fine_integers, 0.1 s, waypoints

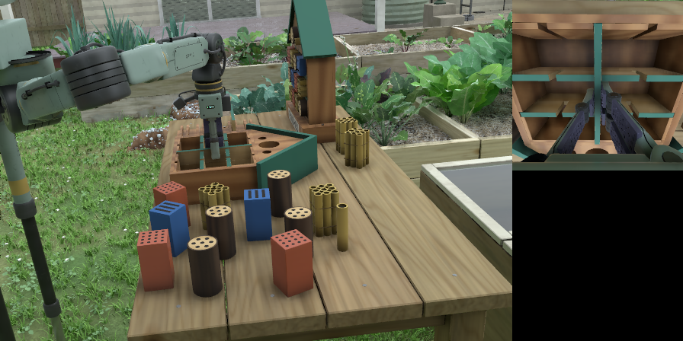R 620 37 75, 0 0 -100, -1 100 0, 8. Base. Camera 638 -1190 505, 6 93 -37, 99 -9 -7
62044,3693,7480,79,-31391,-21,798,0,0,0

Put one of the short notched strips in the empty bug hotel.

62042,3695,7212,154,-31405,-61,42,-59,-17,0
